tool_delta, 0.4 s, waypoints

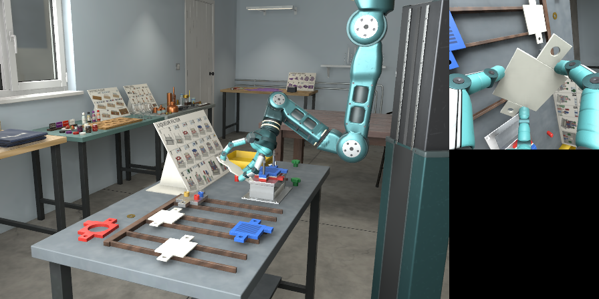R 45 358 1294, -63 78 6, -33 -33 88, 83, tips 0 -40 152, 48 28 152, -47 27 152. Base. Camera 1316, 0 22 98, 100 -1 0

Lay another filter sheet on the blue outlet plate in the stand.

R453555475506472582485t500523493i464481491m536481490 B500500500
